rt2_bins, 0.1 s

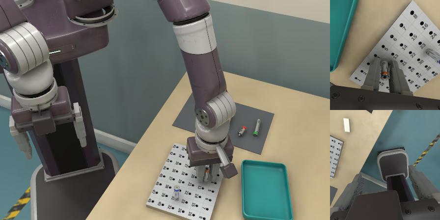R 410 54 208, 0 0 -100, 0 -100 0, 94. L 457 368 35, 0 0 -100, -14 -99 0, 22. Camera 892 140 722, -69 20 -70, 29 96 -1

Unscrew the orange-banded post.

0 128 128 128 128 128 128 0 129 128 128 128 128 86 196
